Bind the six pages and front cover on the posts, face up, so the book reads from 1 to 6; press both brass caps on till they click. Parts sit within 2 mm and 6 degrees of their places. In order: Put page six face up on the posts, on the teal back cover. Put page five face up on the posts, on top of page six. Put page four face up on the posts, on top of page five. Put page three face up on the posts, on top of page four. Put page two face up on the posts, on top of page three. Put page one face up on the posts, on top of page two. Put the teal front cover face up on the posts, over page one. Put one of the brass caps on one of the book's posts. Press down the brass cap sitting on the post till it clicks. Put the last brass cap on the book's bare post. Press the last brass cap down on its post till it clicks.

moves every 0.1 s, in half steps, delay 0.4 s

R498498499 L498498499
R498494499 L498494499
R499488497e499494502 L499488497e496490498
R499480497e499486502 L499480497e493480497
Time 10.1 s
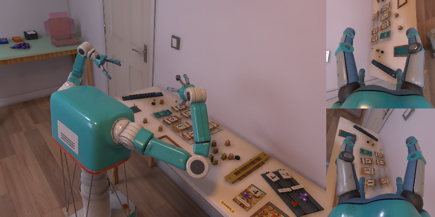C530 R530644546481534592598515515126t500427623i572500623m500572623r428500623e545685456 L433656629583552480468515406126t500573623i573500623m500427623r427500623e359690661

R496472498e499478502 L499472497e491474496
R498464499e497470501 L498466499e491468496
R499458497e497462501 L498458499e492460494
R499452497e497458501 L498452499e491454496
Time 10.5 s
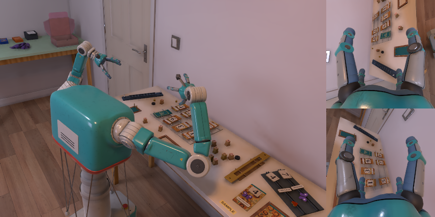C530 R530643546481534592598515515126t500427623i572500623m500572623r428500623e545684456 L433655629583552480468515406126t500573623i573500623m500427623r427500623e359689661

R498446499e499450502 L498444499e493448497
R500446500e500450500 L498446499e495448498
R500454500e498456499 L499454497e495456498
R498460499e496464498 L501460498501500498500e495464496
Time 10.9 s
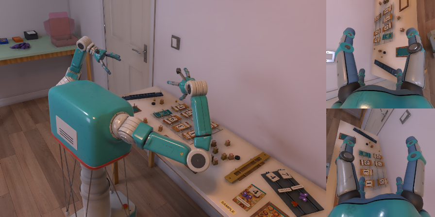C530 R530635546481534592598515515126t500427623i572500623m500572623r428500623e545677456 L432647629583552480468515407126t500573623i573500623m500427623r427500623e357681661

R498456499e498460499 L500456500e495460496
R498458499e498462499 L498458499e495460496
R500460500e498464499 L498460499e495462496
R500460500e498464499 L500460500e497460497
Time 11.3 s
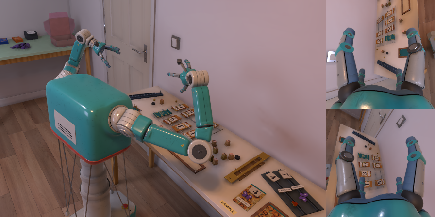C530 R530624546481534592598515515126t500427623i572500623m500572623r428500623e545666457 L432636628583552480468515407126t500573623i573500623m500427623r427500623e355670660

R499460497e498464499 L500460500e496460498
R499466497e498470499 L498466499e497468497
R498464499e498468499 L498462499e497466497
R500460500e498462499 L500460500e497460497
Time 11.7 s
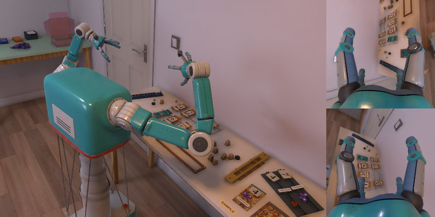C530 R530615546481534592598515515126t500427623i572500623m500572623r428500623e544657456 L432627629583551480468516407126t500573623i573500623m500427623r427500623e354661659

R500458500e498462499 L500460500e496460498
R498464499e498468499 L498466499e496466498
R498466499e498472499 L498466499e496468498
R498466499e497470501 L499464497e499466497
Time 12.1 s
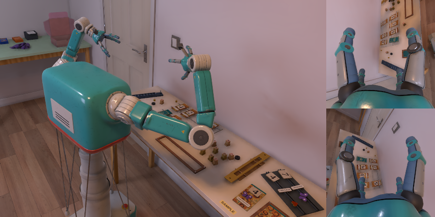C530 R530607546481534592598515515126t500427623i572500623m500572623r428500623e544650456 L432619629583551480468516407126t500573623i573500623m500427623r427500623e354653658

R500460500e498464499 L501458498e499460497
R501456498e498460499 L500458500e496458498
R499460497e500464500 L498460499e496462498
R498464499e500466500 L498462499e496464498
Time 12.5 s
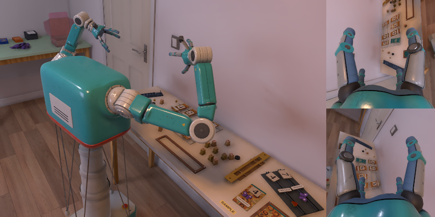C530 R530600546481534592598515515126t500427623i572500623m500572623r428500623e544642456 L432612629583551480468516407126t500573623i573500623m500427623r427500623e353645658

R498464499e498468499 L498464499e496464498
R500462500e500466500 L498464499e496464498
R500466500e498470499 L498468499e498468499
R498470499e498474499 L500470500e499472497
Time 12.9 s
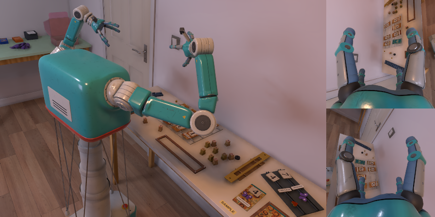C530 R530591546481534592598515515126t500427623i572500623m500572623r428500623e544633456 L432603629583551480468516407126t500573623i573500623m500427623r427500623e352636658

R498462499e500466500 L501462498499500502500e498462499
R499458497e500462500 L499458497e496458498
R499458497e498462499 L498458499e495460498
R498460499e498464499 L498460499e493462497
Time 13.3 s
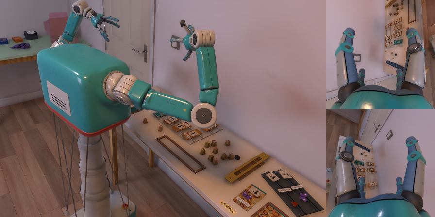C530 R530585546481534592598515515126t500427623i572500623m500572623r428500623e544626456 L432597629583551480468516407126t500573623i573500623m500427623r427500623e352628657

R500466500e496468498 L498466499e491466496
R500474500e498476499 L500474500e493476497
R498482499e500484500 L501482498e496484498
R498490499 L499490497e496492500
